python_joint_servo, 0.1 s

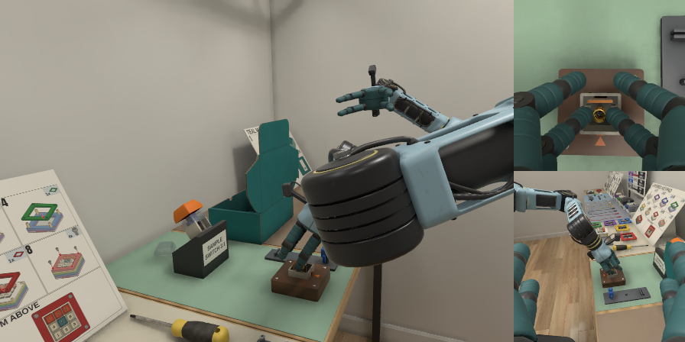R joints 47 42 -16 87 -49 90 -142, 478 -161 351, -13 98 -13, 99 12 -8, 112, tips 19 -66 131, 19 66 131, -19 66 131, -19 -66 131. L joints 64 55 -81 125 -139 86 -6, 473 201 64, 48 14 -87, 23 -97 -3, 22, tips 19 19 131, 19 -19 131, -19 -14 132, -19 14 132. Torso joints 714. Base. Camera 112 744 378, 63 -75 -21, -77 -63 -5
right.servo_j([0.821, 0.728, -0.283, 1.525, -0.848, 1.572, -2.474])
right.gripper.move(0.112)
right.move_thumb(0.019, -0.066, 0.131)
right.move_index(0.019, 0.066, 0.131)
right.move_middle(-0.019, 0.066, 0.131)
right.move_ring(-0.019, -0.066, 0.131)
left.servo_j([1.119, 0.964, -1.421, 2.189, -2.428, 1.505, -0.111])
left.gripper.move(0.022)
left.move_thumb(0.019, 0.019, 0.131)
left.move_index(0.019, -0.019, 0.131)
left.move_middle(-0.019, -0.014, 0.132)
left.move_ring(-0.019, 0.014, 0.132)
torso.move(0.714)
base.move(0.000, 0.000, 0.000)

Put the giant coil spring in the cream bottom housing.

left.servo_j([1.120, 0.964, -1.420, 2.190, -2.427, 1.506, -0.112])
left.gripper.move(0.028)
left.move_thumb(0.019, 0.022, 0.131)
left.move_index(0.019, -0.021, 0.131)
left.move_middle(-0.019, -0.017, 0.132)
left.move_ring(-0.019, 0.017, 0.132)
